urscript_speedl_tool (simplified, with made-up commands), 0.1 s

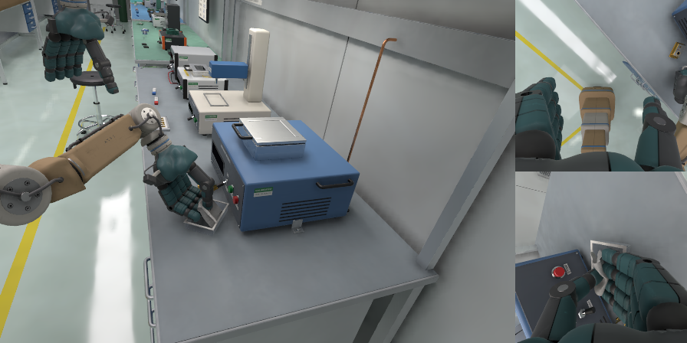R -90 532 682, 62 77 -17, -74 64 21, 0, tips 0 -9 180, 43 12 184, 14 12 184, -14 12 184, -43 12 184. L -457 286 890, 0 100 0, 90 0 -43, 156, tips 0 97 180, 43 -93 183, 14 -93 183, -14 -93 183, -43 -93 183. Camera 1388, 6 52 85, 99 -11 0

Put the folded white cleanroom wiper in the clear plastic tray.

right: speedl(in_tool([0.001, -0.001, -0.006, -0.06, -0.02, 0.01]), a=5)
right: rq_move(207)
right: set_thumb([0.000, -0.128, 0.012])
right: set_index([0.000, 0.051, -0.002])
right: set_middle([0.000, 0.051, -0.002])
right: set_ring([0.000, 0.051, -0.002])
right: set_little([0.000, 0.051, -0.002])
left: speedl(in_tool([0.000, 0.000, 0.000, 0.00, 0.00, 0.00]), a=5)
left: rq_move(0)
left: set_thumb([0.000, 0.000, 0.000])
left: set_index([0.000, 0.000, 0.000])
left: set_middle([0.000, 0.000, 0.000])
left: set_ring([0.000, 0.000, 0.000])
left: set_little([0.000, 0.000, 0.000])
